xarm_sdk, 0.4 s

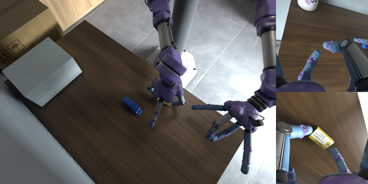R 669 -165 25, 1 2 -100, 46 89 2, 74, tips 0 -47 178, 145 0 158, 0 47 178, -145 0 158. L 860 -2 111, 51 -71 -49, -9 -61 79, 16, tips 0 18 179, 146 0 158, 0 -18 179, -146 0 158. Camera 973 -255 783, -41 -5 -91, -2 100 -5
right.set_servo_cartesian([669.2, -164.7, 24.9, 178.6, 0.2, 152.7])
right.set_gripper_position(320)
right.move_thumb(0.0, -46.6, 178.5)
right.move_index(145.5, 0.0, 158.1)
right.move_middle(0.1, 46.6, 178.3)
right.move_ring(-145.5, 0.0, 157.8)
left.set_servo_cartesian([860.4, -1.8, 111.2, 122.1, -21.8, 22.6])
left.set_gripper_position(68)
left.move_thumb(0.0, 17.8, 178.8)
left.move_index(145.7, 0.0, 157.5)
left.move_middle(0.0, -17.6, 179.0)
left.move_ring(-145.6, 0.0, 157.5)

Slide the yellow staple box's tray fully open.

right.set_servo_cartesian([678.5, -160.8, 50.1, 166.6, 0.9, 146.1])
right.set_gripper_position(323)
right.move_thumb(0.0, -47.3, 178.5)
right.move_index(146.7, 0.0, 156.7)
right.move_middle(0.1, 47.6, 178.4)
right.move_ring(-145.6, 0.0, 157.6)
left.set_servo_cartesian([860.2, -1.8, 111.3, 122.1, -21.8, 22.6])
left.set_gripper_position(71)
left.move_thumb(0.0, 18.0, 178.6)
left.move_index(146.0, 0.0, 157.2)
left.move_middle(0.0, -17.6, 178.5)
left.move_ring(-146.0, 0.0, 157.2)
